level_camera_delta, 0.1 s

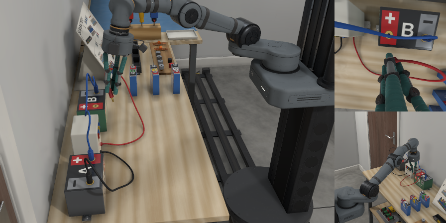R -189 624 1138, -17 98 -12, -81 -7 58, 19. Base. Camera 777, 0 53 85, 100 -1 0

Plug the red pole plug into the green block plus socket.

R488492494512491510481 B500500500
